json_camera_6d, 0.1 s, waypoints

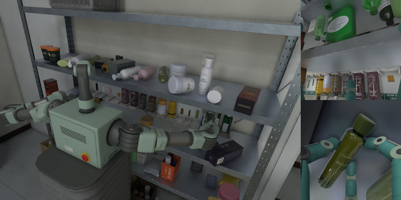R 366 298 1201, 0 94 34, -45 -31 84, 43, tips 0 -29 148, 26 15 147, -25 15 147. L -511 134 1349, 38 65 66, -86 0 51, 142, tips 0 82 147, 71 -41 147, -71 -41 147. Base. Camera 1766, 5 -90 -44
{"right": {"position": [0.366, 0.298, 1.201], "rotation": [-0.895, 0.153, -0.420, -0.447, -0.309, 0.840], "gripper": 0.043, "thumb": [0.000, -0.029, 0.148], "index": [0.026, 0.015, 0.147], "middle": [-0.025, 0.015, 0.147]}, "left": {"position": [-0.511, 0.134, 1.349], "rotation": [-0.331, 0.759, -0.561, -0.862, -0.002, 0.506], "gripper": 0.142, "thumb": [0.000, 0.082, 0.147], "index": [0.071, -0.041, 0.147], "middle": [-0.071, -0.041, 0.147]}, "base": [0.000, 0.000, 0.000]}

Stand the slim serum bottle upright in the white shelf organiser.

{"right": {"position": [0.366, 0.299, 1.200], "rotation": [-0.895, 0.151, -0.420, -0.446, -0.302, 0.842], "gripper": 0.027, "thumb": [0.000, -0.027, 0.145], "index": [0.023, 0.013, 0.145], "middle": [-0.022, 0.013, 0.145]}, "left": {"position": [-0.510, 0.134, 1.350], "rotation": [-0.330, 0.762, -0.557, -0.861, -0.001, 0.509], "gripper": 0.142, "thumb": [0.000, 0.082, 0.147], "index": [0.071, -0.041, 0.147], "middle": [-0.071, -0.041, 0.147]}, "base": [0.000, 0.000, 0.000]}
